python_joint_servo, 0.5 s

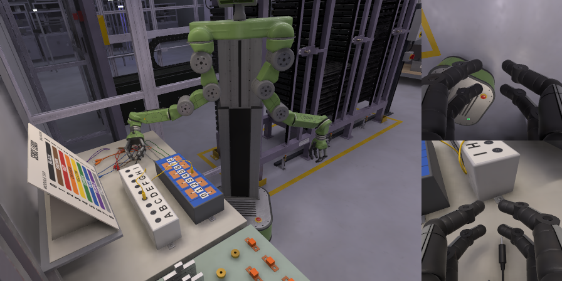R joints 83 -16 66 35 101 -116 30, 345 -545 900, 86 23 -46, 26 -97 1, 16, tips 18 -16 147, 18 16 146, -18 15 146, -18 -16 146. L joints 105 -29 51 54 154 89 -104, 3 489 670, 0 1 -100, 89 47 0, 24, tips 18 20 146, 18 -20 147, -18 -20 147, -18 20 147. Torso joints 736. Base. Camera 1394 6 1586, -86 -12 -49, -10 99 -6
right.servo_j([1.449, -0.275, 1.150, 0.604, 1.760, -2.025, 0.523])
right.gripper.move(0.016)
right.move_thumb(0.018, -0.016, 0.147)
right.move_index(0.018, 0.016, 0.146)
right.move_middle(-0.018, 0.015, 0.146)
right.move_ring(-0.018, -0.016, 0.146)
left.servo_j([1.830, -0.510, 0.890, 0.939, 2.684, 1.562, -1.807])
left.gripper.move(0.024)
left.move_thumb(0.018, 0.020, 0.146)
left.move_index(0.018, -0.020, 0.147)
left.move_middle(-0.018, -0.020, 0.147)
left.move_ring(-0.018, 0.020, 0.147)
torso.move(0.736)
base.move(0.000, 0.000, 0.000)

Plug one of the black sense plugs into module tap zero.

right.servo_j([1.552, -0.134, 1.019, 0.500, 1.798, -2.057, 0.437])
right.move_middle(-0.018, 0.016, 0.146)
left.servo_j([1.829, -0.510, 0.889, 0.939, 2.683, 1.561, -1.806])
left.gripper.move(0.023)
left.move_ring(-0.018, 0.019, 0.147)
